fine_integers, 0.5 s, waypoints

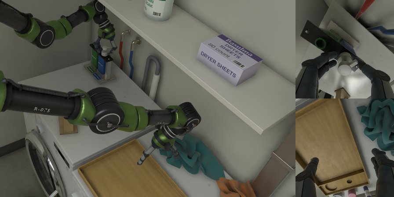R 661 -165 138, 0 0 -100, 100 0 0, 126, tips 0 -75 146, 12 74 147, -12 74 147. L 630 525 170, -2 1 -100, 76 -65 -2, 39, tips 0 29 145, 12 -27 147, -12 -27 146. Base. Camera 233 -753 1086, 36 65 -67, 92 -35 15
66135,-16489,13776,-22204,-22206,54,12610,0,-7484,14560,1152,7361,14675,-1151,7361,14675,63025,52474,16980,-28426,-12977,202,3872,0,2885,14492,1151,-2693,14690,-1151,-2701,14640,0,0,0

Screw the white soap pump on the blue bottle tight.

66160,-16497,13768,-22202,-22204,56,12610,0,-7483,14560,1152,7360,14675,-1151,7360,14675,63096,52432,17036,-18528,-25315,50,3149,0,2507,14562,1152,-2252,14692,-1151,-2302,14642,-6,-8,0
